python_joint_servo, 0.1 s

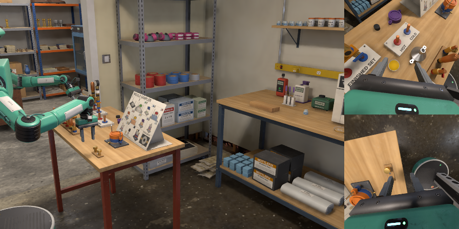R joints 53 61 -57 111 -105 96 120, 520 -348 127, -1 1 -100, -97 -24 1, 48. L joints 20 68 -23 109 -96 58 -23, 574 378 147, 44 -45 -77, -72 -70 -1, 77. Torso joints 705. Base. Camera 331 -2049 788, 36 88 -30, 93 -38 0
right.servo_j([0.917, 1.067, -0.991, 1.940, -1.841, 1.670, 2.094])
right.gripper.move(0.048)
left.servo_j([0.340, 1.194, -0.400, 1.908, -1.669, 1.005, -0.408])
left.gripper.move(0.077)
torso.move(0.705)
base.move(0.000, 0.000, 0.000)

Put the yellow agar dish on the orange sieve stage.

left.servo_j([0.299, 1.153, -0.423, 1.825, -1.679, 0.950, -0.499])
